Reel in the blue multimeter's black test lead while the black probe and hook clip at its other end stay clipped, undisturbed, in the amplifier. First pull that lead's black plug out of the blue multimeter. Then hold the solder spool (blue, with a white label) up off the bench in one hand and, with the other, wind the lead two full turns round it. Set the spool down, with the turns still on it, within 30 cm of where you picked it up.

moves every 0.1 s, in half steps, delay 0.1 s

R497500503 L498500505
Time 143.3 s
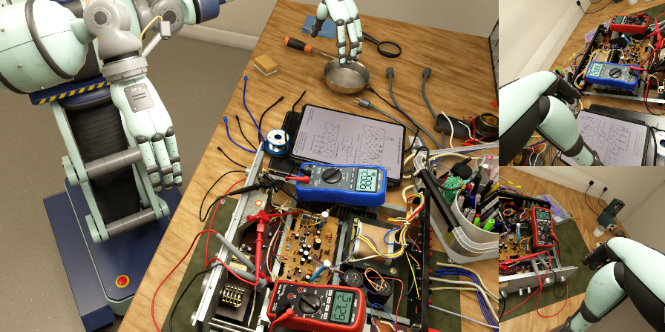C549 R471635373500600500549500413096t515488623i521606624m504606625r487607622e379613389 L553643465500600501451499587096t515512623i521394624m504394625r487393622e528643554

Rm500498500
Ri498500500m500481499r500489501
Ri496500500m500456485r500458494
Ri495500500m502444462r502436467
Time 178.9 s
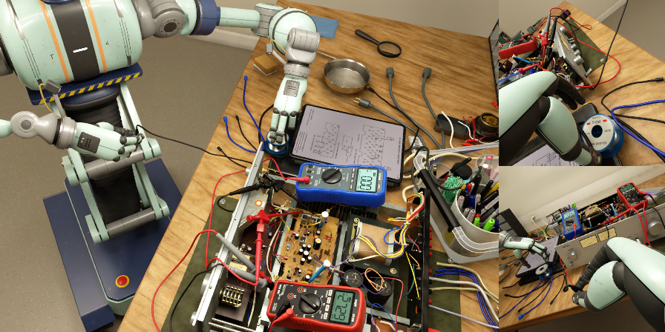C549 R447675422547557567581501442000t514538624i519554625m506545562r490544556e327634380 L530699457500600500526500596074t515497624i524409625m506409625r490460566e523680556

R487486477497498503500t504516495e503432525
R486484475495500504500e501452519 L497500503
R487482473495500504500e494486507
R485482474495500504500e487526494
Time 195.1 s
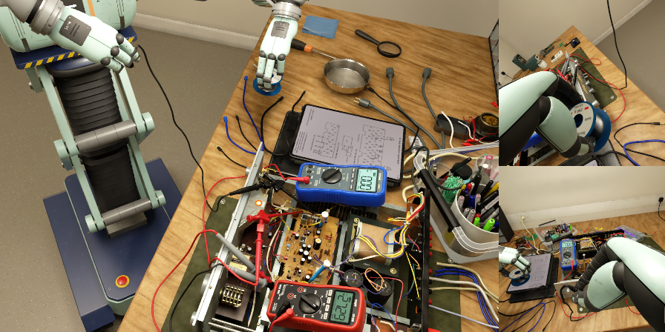C549 R454619418537579549580500440000t515537624i517554625m506545563r490544556e334571396 L518660457499599487531512594038t515479623i523426624m507427624r490457556e520658556

R500498504 L476476482470516501500
L475476480468516502500
L475476480467516503500
L475474480467516503500
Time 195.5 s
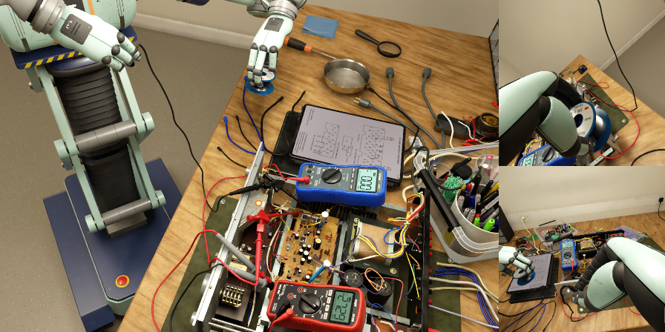C549 R454619418537579549580500440000t515537624i517554625m506545563r490544556e334571396 L514656452496595468540531587038t515479623i523426624m507427624r490457556e518664555

Rt502517494 L475476480467516503500
L475476480467516503500
L477478479468516502500
L479478480468514502500
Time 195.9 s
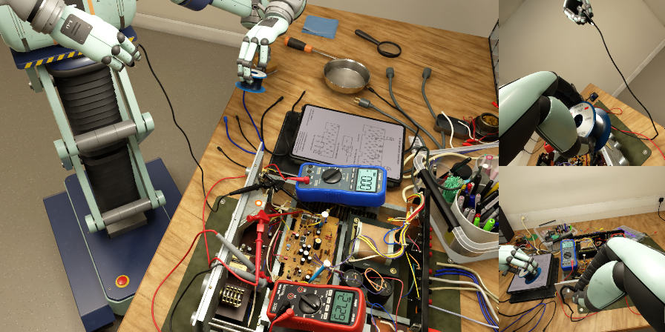C549 R454619418537579549580500440000t514537624i517554625m506545563r490544556e334571396 L508651445488582444549554569038t515479623i523426624m507427624r490457556e514675550

L477478481468514502500
L477478479468516502500
L477478479467516503500
L476478477467516503500
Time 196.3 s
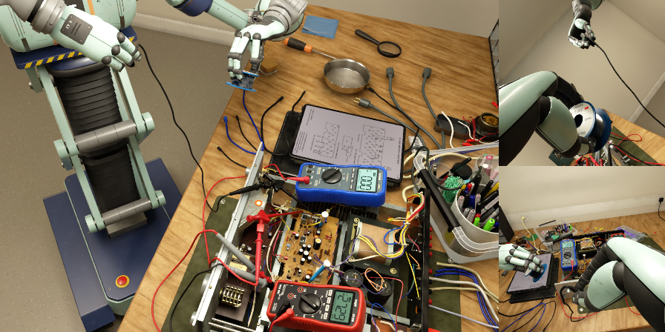C549 R454619418537579549580500440000t514537624i517554625m506545563r490544556e334571396 L504646440481569430555566551038t515479623i523426624m507427624r490457556e511681544

L475480475467516503500
L475482475467516503500
L475484475468514502500t500479495i499512498m499507499
L475486475468514502500
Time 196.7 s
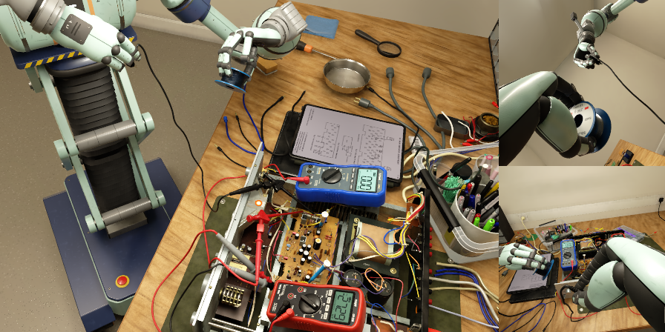C549 R454619418537579549580500440000t514537624i517554625m506545563r490544556e334571396 L499642433471549418558577526038t515479623i523426624m507427624r490457556e506690533

L474490474468514502500
L473490470468514502500
L472490468468516502500
L470490467467516503500
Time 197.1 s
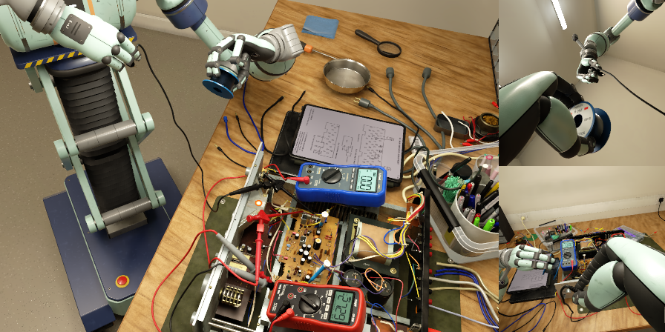C549 R454619418537579549580500440000t514537624i517554625m506545563r490544556e334571396 L493639426461528412558581501037t515479623i523426624m506427625r490457556e499698520

L470490467467516503500
L472492468468514502500
L473492470468514502500
L473490470470514501500
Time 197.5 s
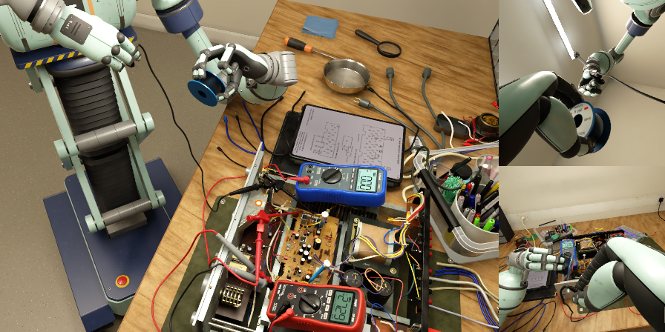C549 R454619418537579549580500440000t514537624i517554625m506545563r490544556e334571396 L486636418450503414555578471037t515479623i523426624m506427625r490457556e489702501

L476490471472512500500
L480492478477510501500e493486449
R501496502 L485494484483508500500e504486466
R509488496 L493496492e508488477
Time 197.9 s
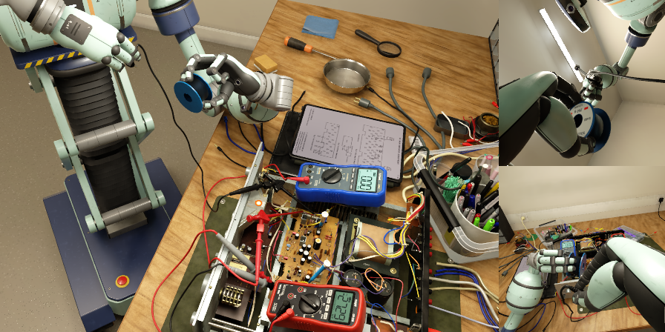C549 R454619418537579549580500440000t514537624i517554625m506545563r490544556e334571396 L482634412443487419551572453037t515479623i523426624m506427625r490457556e486701492

R522476489 L496498500498502501500
R541466473
R557464458
R568472449
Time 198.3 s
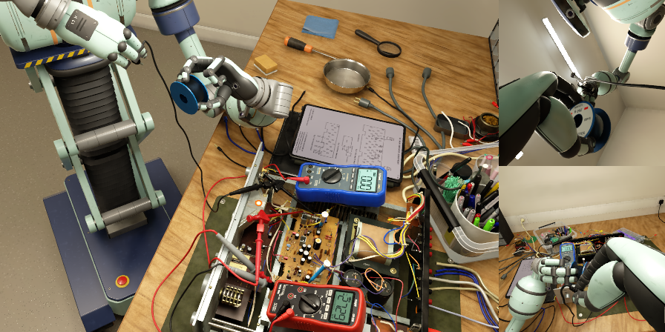C549 R461613413537579549580500440000t514537624i517554625m506545563r490544556e342572393 L480634411441484421550570449037t515479623i523426624m506427625r490457556e486701491

R572486448e583532471
R570504449t503519493i503482492e582536474 Lt502477495i499513499m500512497
R566516450t503523491i504479490e582544474
R560526450t504526489i504475488e578552473 Le512492493
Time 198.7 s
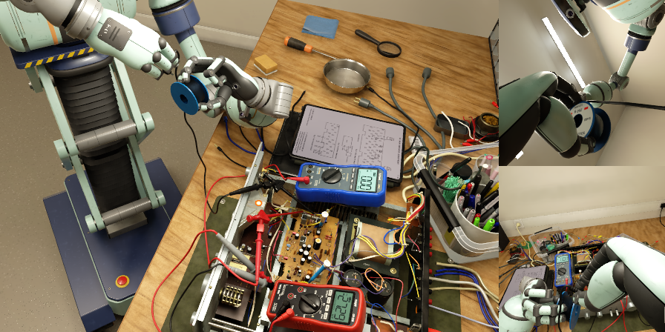C549 R477612401537579550580500440000t513537624i518553625m506545563r490544556e357577389 L481634411441484421550570449037t515479623i523426625m506428625r490457556e486701491

R555536450497500499500t506529487i504472485e572556476 Lt502475494i499514497
R547552456t508527488i505474486 L498498505
R536560466t509520492i503482491m500501499r500500499 L494500507
R520554479t510517494i503486493 L492500507
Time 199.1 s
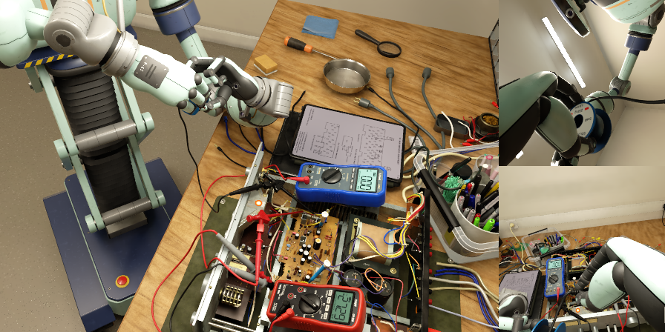C549 R489621390536579549580500441000t510538624i517552625m506545563r490544556e368586386 L481634411441485421550570449037t515480623i524427625m506429625r490457556e486701492

R507538491 L491498506
R499518498i501485493m500499501
L498496505
Le512492491
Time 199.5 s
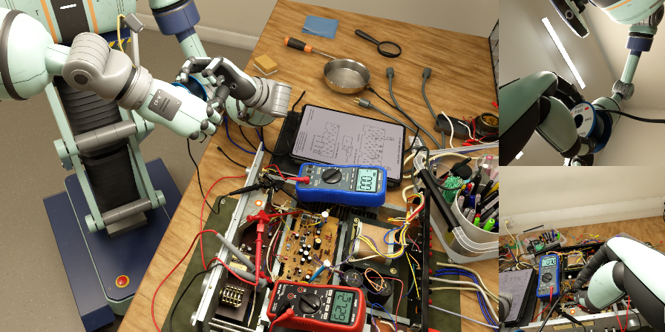C549 R491628387537579549580500440000t513538624i519554625m506546562r490544555e369589384 L480635411441484421550570449037t515480623i524427625m506429625r490457556e486701493

hold
hold
hold
hold
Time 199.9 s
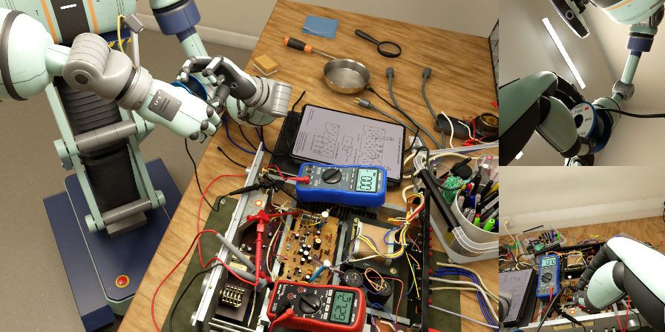C549 R491629387537579549580499440000t514538624i516554625m506545563r490544555e369589384 L480635412441484421550570449037t515480623i524427625m506429625r490457556e487701493

R498496505
hold
hold
hold
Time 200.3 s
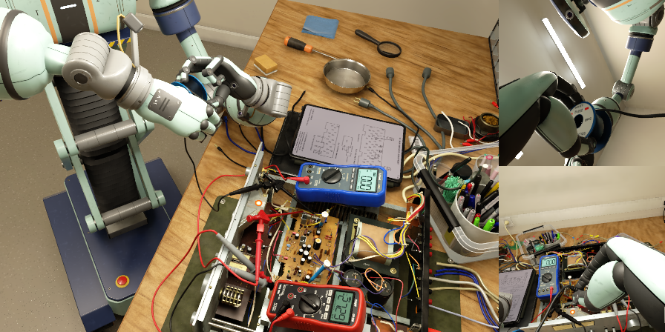C549 R491628388537579549580499440000t514537624i516554625m506545563r490544555e369589385 L480634412441484421550570449037t515480623i524427625m506429625r490457556e487701493

hold
hold
hold
hold
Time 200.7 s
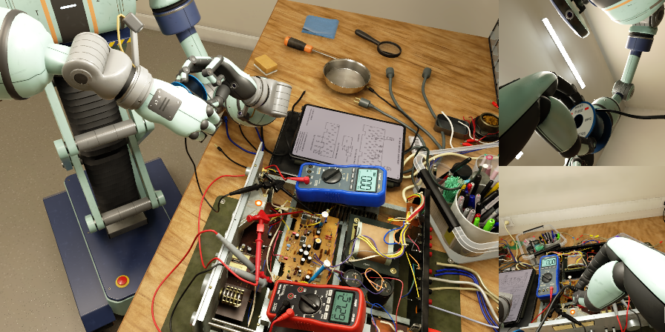C549 R491628388537579549580499440000t514537624i516554625m506545563r490544555e369589385 L480634412441484421550570449037t515480623i524427625m506429625r490457556e487701493

R504518499 L495498504
R507540491501502502500 L491498506
R504568490 L488494509
R495590493500500500500e519558482 L485486512
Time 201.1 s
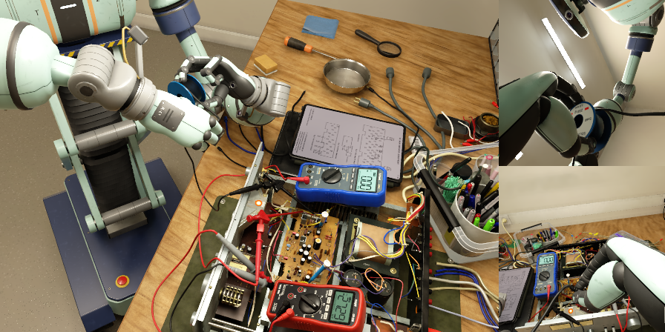C549 R492637385537579549580501440000t515537624i516554625m506545563r490544555e371593383 L479634412441484421550570449037t515480623i524427625m506429625r490457556e486701494

R479598506e504548483 L485476512
R462592517 L488468509
R448582531t504519493i503482493r500499501 L496460506
R442574543t503517494i503484494 L501458502
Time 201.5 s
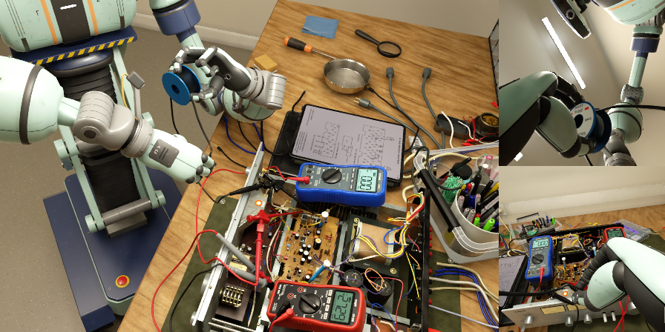C549 R485657388537579549580500440000t515538624i516554625m506545563r490544555e367596381 L477628413441485421550570449037t515480623i524427625m506429625r490457556e487700493

R452552541500500500500 L506466500
R465532537500498500500i502483493 L508476499
R469526536e501508497 L509482496
R467528537501500502500e500514494 L507482495
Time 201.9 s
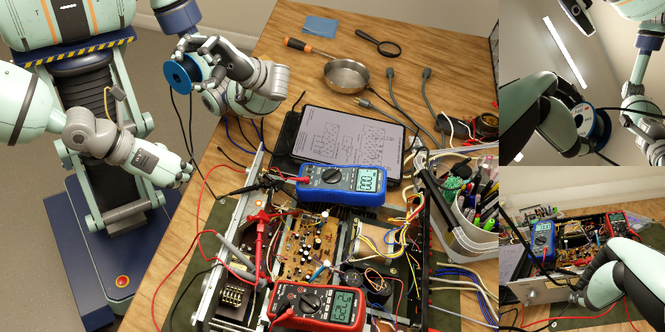C549 R477666394536579550581500441000t515537624i516554625m506545563r490543556e366589384 L479623412441485421550570449037t516480623i524427625m506429625r490457556e490698489

R464530534e480544478 L507482495
R445530546e452574465 L515482488
R427530561500500500500t503518493i503481492e439576471 L527482481
R418518569 L532486479
